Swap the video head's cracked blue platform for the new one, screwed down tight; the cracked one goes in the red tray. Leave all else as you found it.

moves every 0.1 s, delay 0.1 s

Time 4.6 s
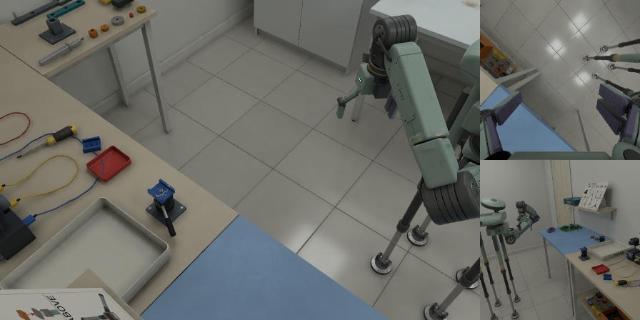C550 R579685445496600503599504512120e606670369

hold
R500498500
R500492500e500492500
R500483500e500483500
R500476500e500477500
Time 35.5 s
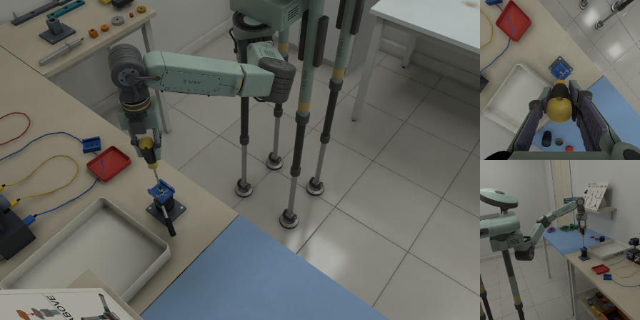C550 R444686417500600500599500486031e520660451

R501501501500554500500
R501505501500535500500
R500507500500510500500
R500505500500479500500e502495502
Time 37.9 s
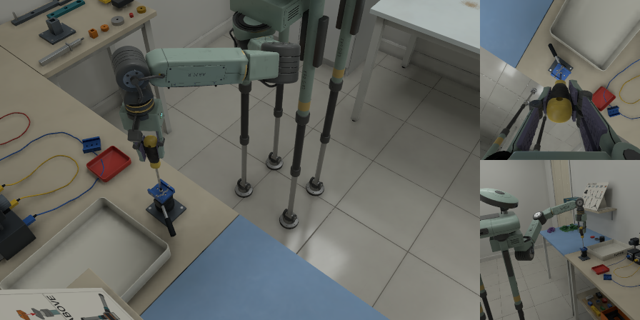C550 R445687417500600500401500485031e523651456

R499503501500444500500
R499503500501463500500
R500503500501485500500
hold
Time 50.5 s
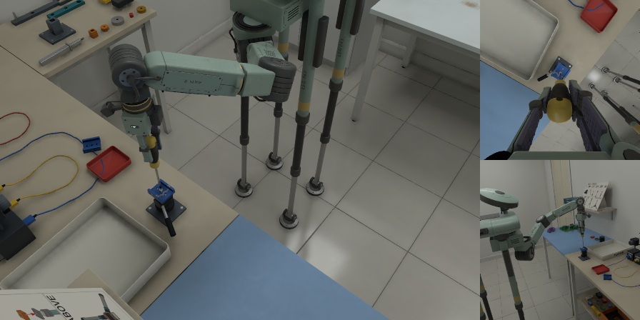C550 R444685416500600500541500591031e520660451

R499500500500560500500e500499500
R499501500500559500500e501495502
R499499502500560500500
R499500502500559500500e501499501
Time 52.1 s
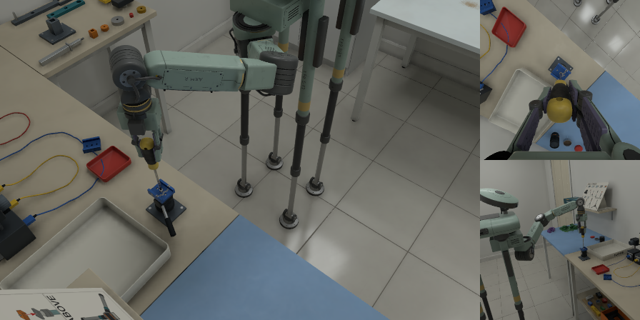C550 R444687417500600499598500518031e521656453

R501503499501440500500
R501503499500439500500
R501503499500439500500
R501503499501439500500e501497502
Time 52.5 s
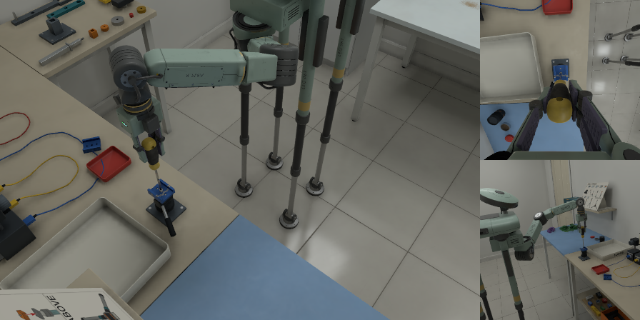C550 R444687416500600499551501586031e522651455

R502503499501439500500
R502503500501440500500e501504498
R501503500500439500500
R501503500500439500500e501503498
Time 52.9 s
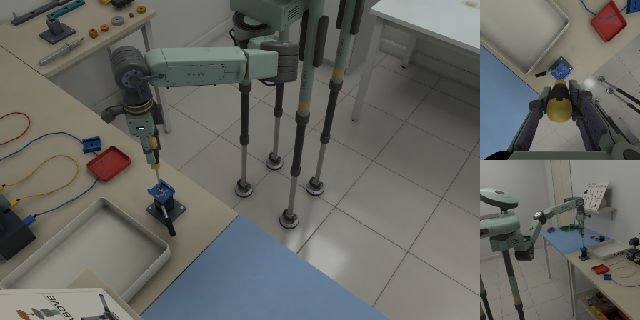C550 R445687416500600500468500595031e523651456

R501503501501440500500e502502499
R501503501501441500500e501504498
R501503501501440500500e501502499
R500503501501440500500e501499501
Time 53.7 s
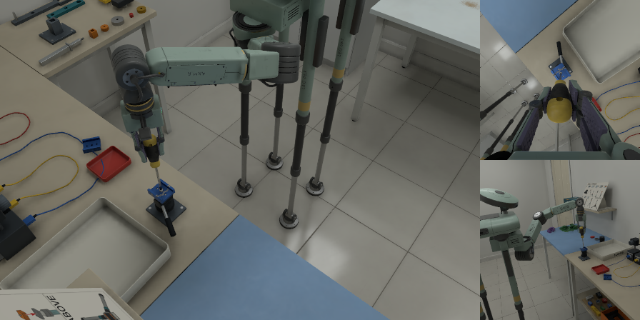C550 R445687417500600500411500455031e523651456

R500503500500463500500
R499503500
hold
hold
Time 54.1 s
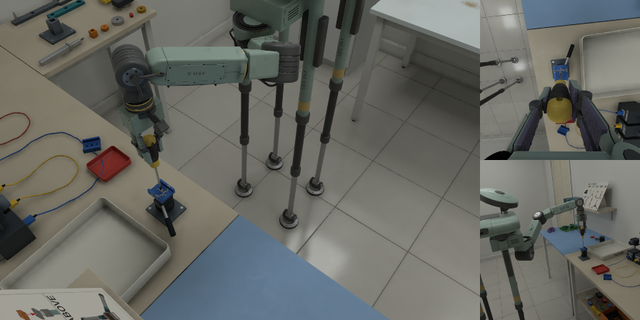C550 R445687418500600500429500429031e523651455

R499489500
R495476502500502500500
R485477509498517500500
R476489515496533500500
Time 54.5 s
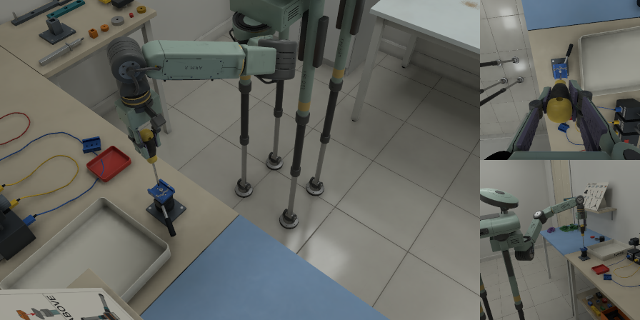C550 R442680419500600499423499436031e520649456

R470498518494541500500e484507494
R468500518494541501500e484508494
R467500519495542501500
R467500519495542501500
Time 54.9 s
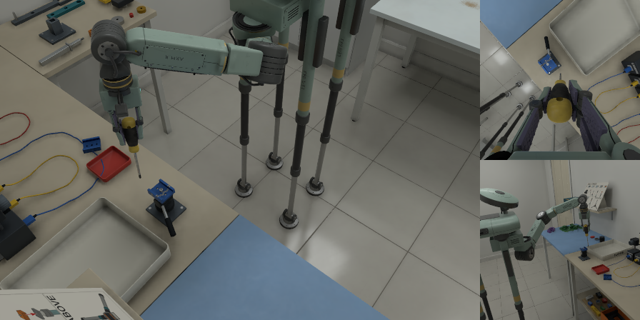C550 R429680427496600492400496492031e512651454

R467500518495542501500
R467500519495542501500
R467501519495542501500
R468503519494541500500
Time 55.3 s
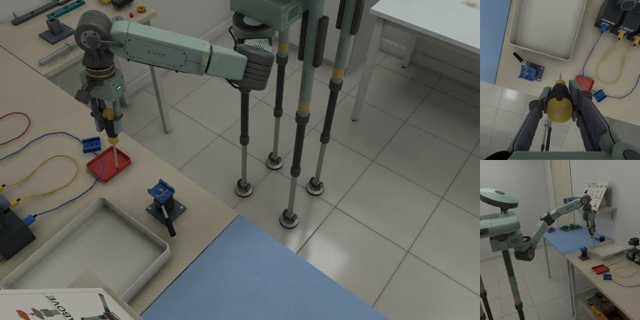C550 R413680435489599488418497557031e504654453

R468505519493542499500
R467507519492542498500
R467509519490541497500
R467511519489540496500
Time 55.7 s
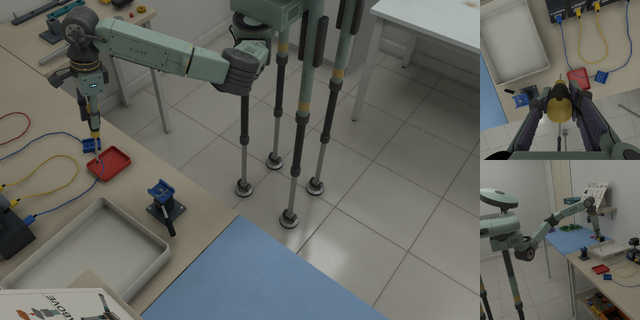C550 R400683443485597484465510593031e494657453

R468512519488540495500
R468514518488540495500
R467515518488540495500
R467515519488541495500
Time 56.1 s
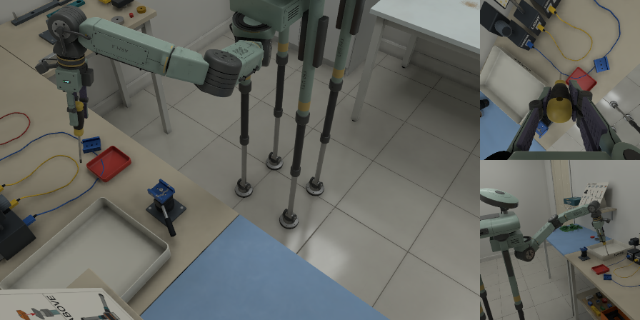C550 R387689450481596478516525595031e484659454

R468514519488540495500
R467514519488541495500
R467515519488540495500
R468515519488540495500
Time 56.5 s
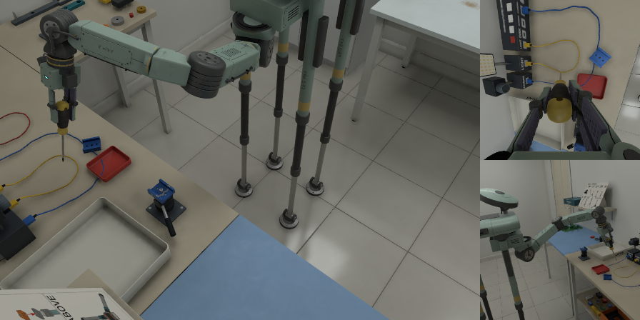C550 R372696459474593474572537559031e474662457

R468515519487540495500
R467514519487540495508
R467515519486540494500
R467515519484539493500
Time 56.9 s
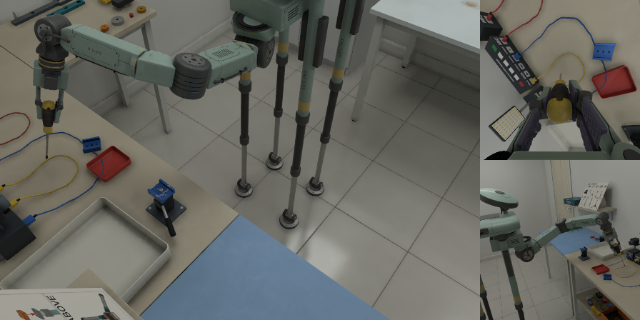C550 R358702467467590473594535503031e465665460

R468514519483537493500
R468514520482538492500
R468514519481537492500
R469514518481536492500
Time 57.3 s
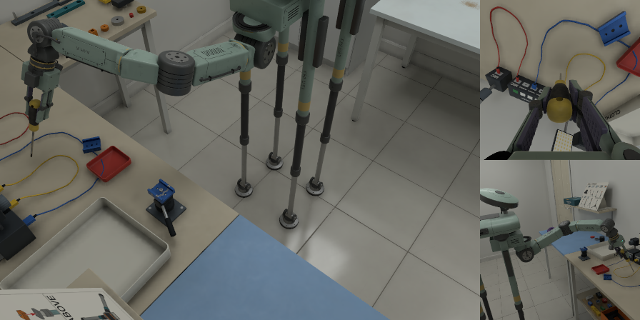C550 R346708474463588470586520452031e455667467

R471515517483534493500
R476516514486528494500
R486518508492517497500e491511504
R497519504498506498500e495513499
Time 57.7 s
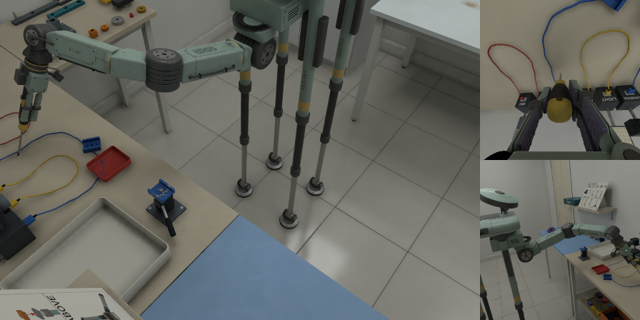C550 R336715479458585468561500421031e447670472

R509522507505501493500e498512498
R517523513509500488500
R520526515512500484500
R518528513512500484500
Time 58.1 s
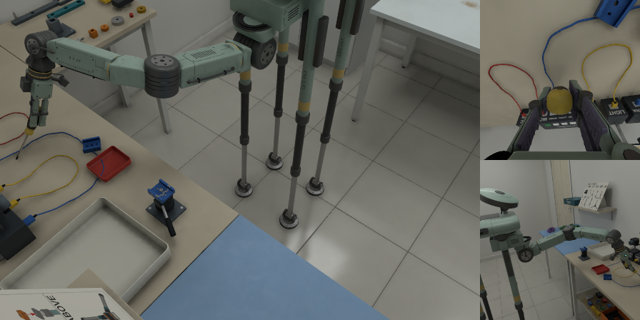C550 R341724484470593478560500420032e446675472

R516531511512500484500
R513534510512500484500
R510534507511500484500
R507533505510500486500
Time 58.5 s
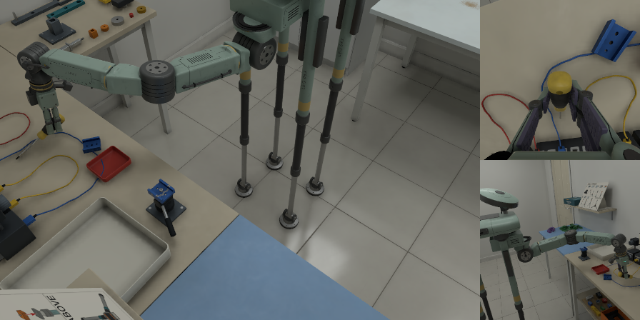C550 R347738488492600495560500420031e440683476

R505529503506500491500
R503521502502500497523
R501511501
hold
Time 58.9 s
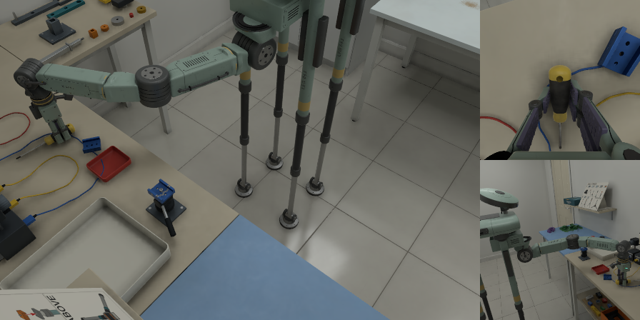C550 R348747489500600500560500420035e438689478

hold
hold
hold
hold
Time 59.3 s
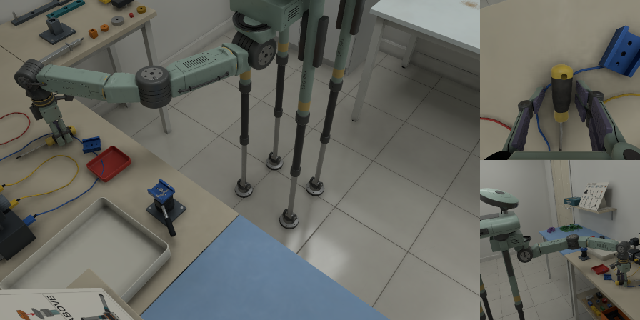C550 R348747489500600500560500420055e438689478

hold
R500485500
R502471498499499501500
R510461492498495507500
R519460483497490514500
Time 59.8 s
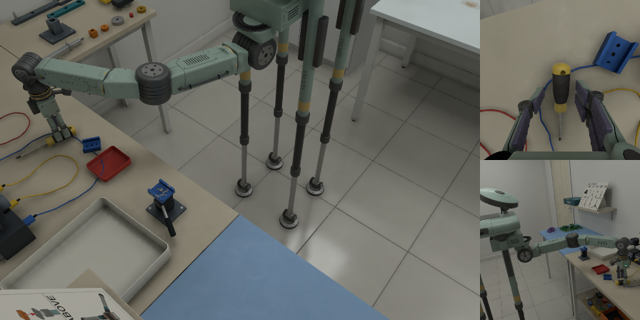C550 R349737488496600499562501421055e441683475

R528461475496485520500
R532466474496484522460
R534469472496483523460e569488458
R535472471496483523460
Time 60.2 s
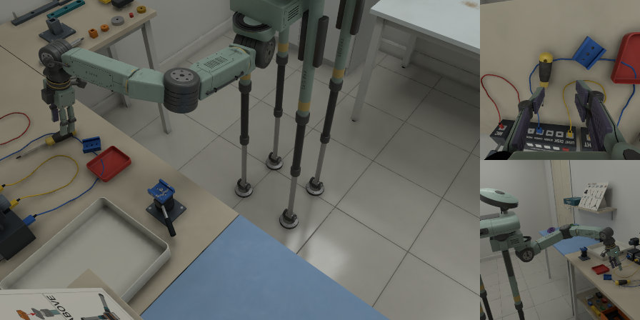C550 R362722477467593488575518437051e468675455

R537477470497482521460
R539481470498482518465
R541486468501480512500
R542490467505479506500
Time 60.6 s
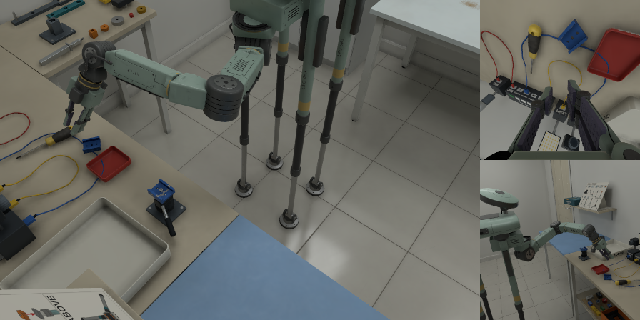C550 R381713463449581472583539461013e494673447

R543494466506479503500
R543498467506480503500e540505496
R543500467506480503500
R543501467507480502500
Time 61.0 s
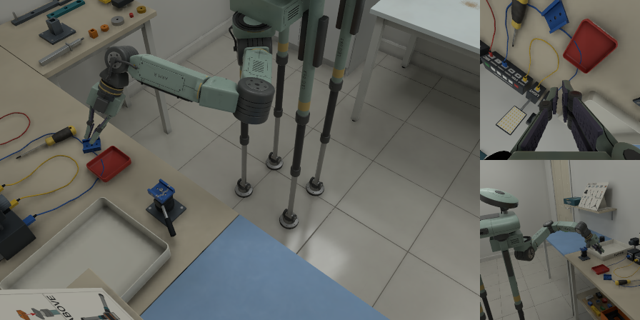C550 R397712450453581465588545487007e512674445

R543501467507480501500
R543501467508479499500
R543502467512479495500
R544502467516478492500
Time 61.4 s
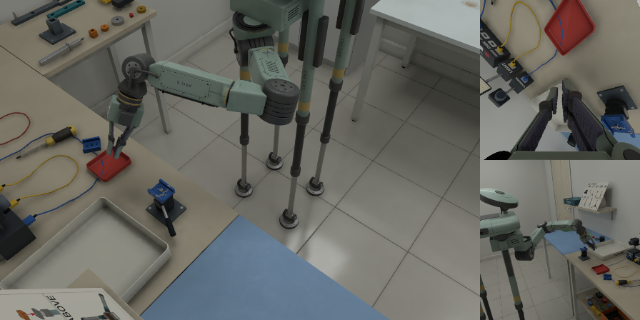C550 R418712435468588466587542525007e526674447

R544502468517479491500
R544502468517479490500e509500502
R544502469518479490500
R543502469518478490500
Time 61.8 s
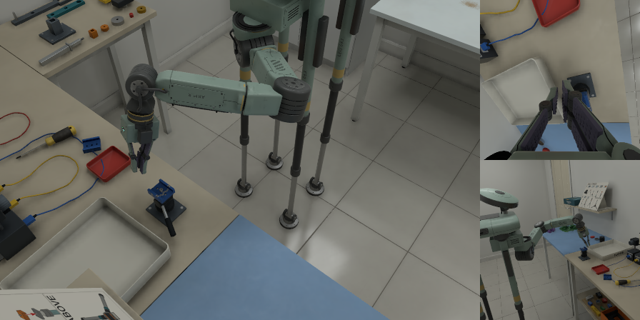C550 R435713423486597481580523555007e531674448

R541504470517479490500
R538507473515481491500e499495501
R524512483509488494500e502491503
R509514493503496498500e503495502
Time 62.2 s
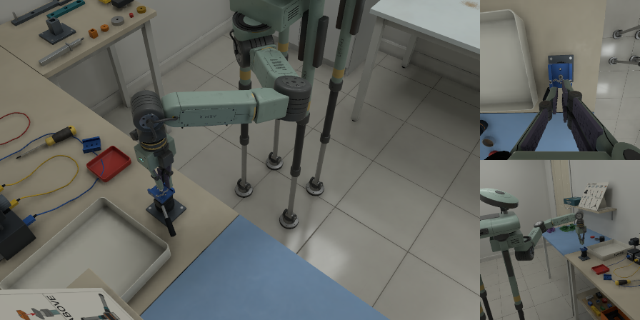C550 R450716413500600500564500577007e531672448

R501510499
hold
hold
hold
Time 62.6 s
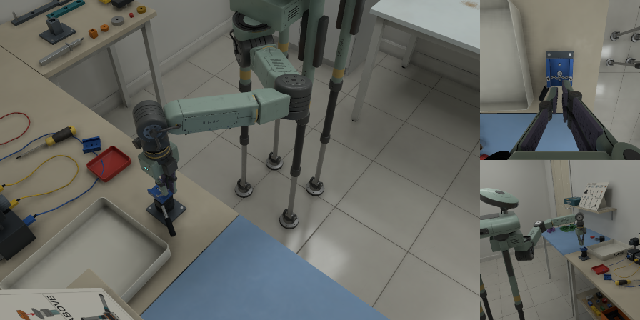C550 R450719412500600500564500577007e532672449

hold
R499507499
R499514499
R499516500
R500512500500500500505
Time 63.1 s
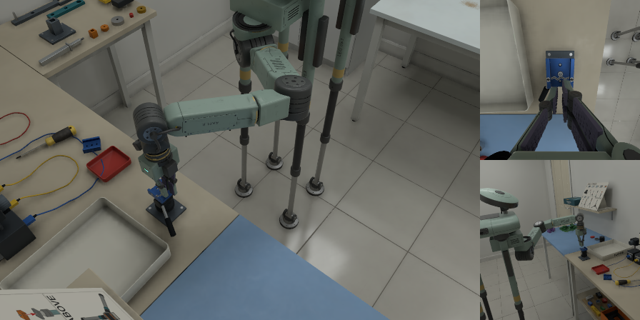C550 R450722412500600500564500577007e532675448

R501507500
hold
hold
R499500500
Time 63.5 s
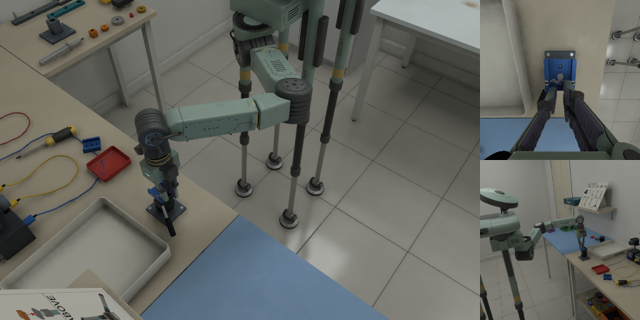C550 R450725412500600500564500577012e532675448

R497500501
R495500503
R493500506
R491500507
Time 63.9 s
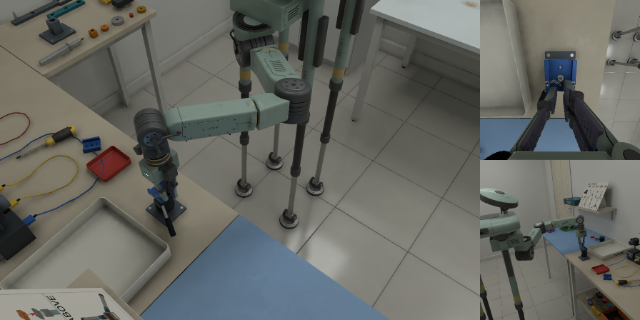C550 R449725413500600500564500577012e531675448

R491500507
R491500507
R493500506
R493500506
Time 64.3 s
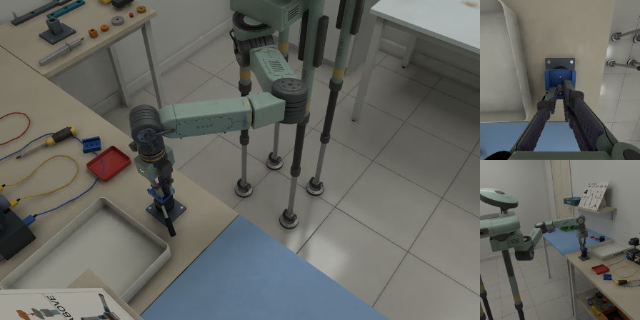C550 R446725415501600500564500577012e529675447

hold
hold
hold
R500500500500500500496
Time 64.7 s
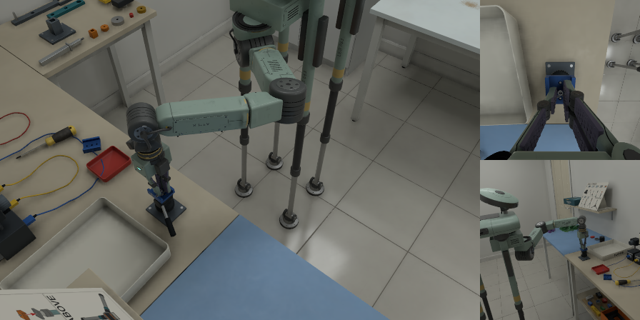C550 R444725417500600500564500577012e529675447

hold
hold
hold
hold
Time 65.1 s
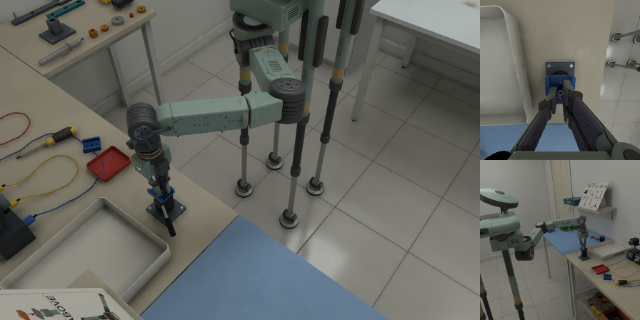C550 R444725417500600500564500577008e529675447

hold
R500499500500499500500
R500497500500497500500
R500490500
R498482502500498500500
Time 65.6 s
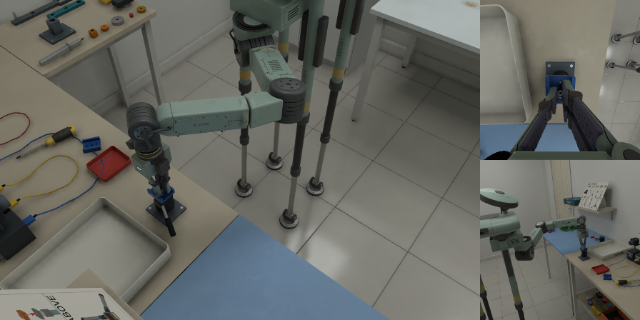C550 R444724417500600500562500578008e528674447

R488479511500493500500
R476482522500487500500
R468490530500483500500
R463496534500480500500
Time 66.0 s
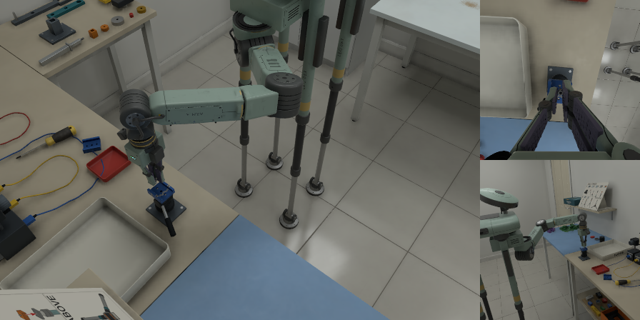C550 R436716425500600500548500587008e522669448

R461500535500479500500
R462500535500478500500
R462500536500478501500
R461501536500477501500
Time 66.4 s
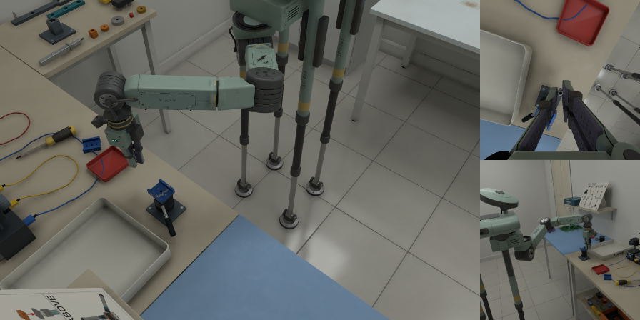C550 R421716437501600500523500597008e509665448

R461504536500478500500
R461507535500480500500
R462511535500485501500
R462513535500490501500
